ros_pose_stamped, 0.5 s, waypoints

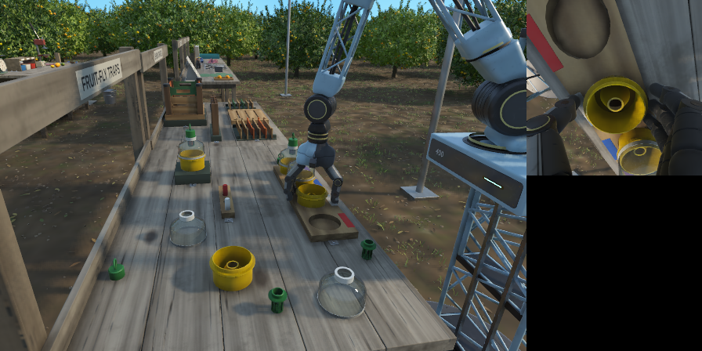R 499 -168 49, 1 -1 -100, 92 -39 1, 117, tips 0 -71 176, 30 67 178, 0 69 178, -30 66 178. Base. Camera 758 779 518, -10 -92 -39, -100 10 1
pose: {position: {x: 0.4987, y: -0.1680, z: 0.0495}, orientation: {x: 0.834, y: 0.551, z: 0.002, w: 0.005}}
gripper: {position: 0.1174}
thumb: {thumb_x: 0.0000, thumb_y: -0.0713, thumb_z: 0.1759}
index: {index_x: 0.0303, index_y: 0.0667, index_z: 0.1784}
middle: {middle_x: 0.0000, middle_y: 0.0695, middle_z: 0.1782}
ring: {ring_x: -0.0303, ring_y: 0.0660, ring_z: 0.1783}
base: {forward: 0.0000, left: 0.0000, turn_left: 0.000}

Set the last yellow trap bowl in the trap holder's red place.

pose: {position: {x: 0.5039, y: -0.1618, z: 0.0776}, orientation: {x: 0.835, y: 0.551, z: 0.002, w: 0.005}}
gripper: {position: 0.1162}
thumb: {thumb_x: 0.0000, thumb_y: -0.0714, thumb_z: 0.1759}
index: {index_x: 0.0303, index_y: 0.0689, index_z: 0.1784}
middle: {middle_x: 0.0000, middle_y: 0.0688, middle_z: 0.1782}
ring: {ring_x: -0.0303, ring_y: 0.0684, ring_z: 0.1782}
base: {forward: -0.0001, left: 0.0000, turn_left: 0.000}
